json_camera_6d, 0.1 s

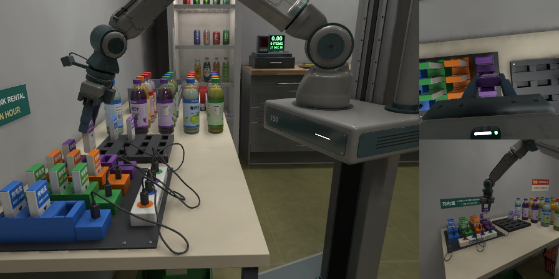R -322 -38 829, -34 90 27, -3 -30 95, 45. Base. Camera 357, 0 -95 -30
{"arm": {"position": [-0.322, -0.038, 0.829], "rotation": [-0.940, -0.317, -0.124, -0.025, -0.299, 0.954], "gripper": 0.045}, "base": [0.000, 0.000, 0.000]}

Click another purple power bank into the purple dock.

{"arm": {"position": [-0.326, -0.028, 0.820], "rotation": [-0.939, -0.320, -0.126, -0.027, -0.298, 0.954], "gripper": 0.035}, "base": [0.000, 0.000, 0.000]}
